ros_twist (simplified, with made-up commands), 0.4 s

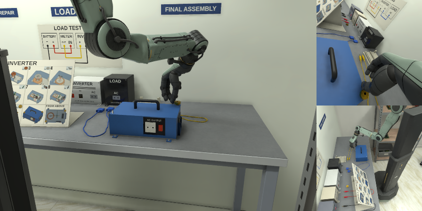R 464 305 109, -1 -1 -100, -25 97 0, 24, tips 27 37 148, 31 80 149, 8 81 150, -13 49 80. Base. Camera 170 -611 381, 24 92 -30, 97 -25 0

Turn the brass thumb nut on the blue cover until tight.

twist: {linear: {x: 0.036, y: -0.032, z: -0.001}, angular: {x: 0.00, y: 0.00, z: 0.00}}
gripper: {position: 0.030}
thumb: {thumb_x: -0.014, thumb_y: -0.011, thumb_z: 0.001}
index: {index_x: 0.000, index_y: 0.000, index_z: 0.000}
middle: {middle_x: 0.000, middle_y: 0.000, middle_z: 0.000}
ring: {ring_x: 0.000, ring_y: 0.000, ring_z: 0.000}
cmd_vel: {linear: {x: -0.001, y: 0.000}, angular: {z: 0.002}}
